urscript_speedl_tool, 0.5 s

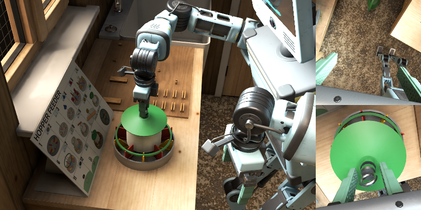R -16 882 958, 0 100 -1, 23 1 97, 41. L 201 685 522, 0 100 0, -15 0 99, 110. Base. Camera 1082, 2 67 74, 100 -4 0

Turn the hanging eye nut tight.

speedl(in_tool([0.000, 0.000, 0.001, 0.00, 0.01, -1.79]), a=5) # right
rq_move(252) # right
speedl(in_tool([0.000, 0.000, 0.000, 0.00, 0.00, 0.00]), a=5) # left
rq_move(0) # left
set_base([0.000, 0.000, 0.000])
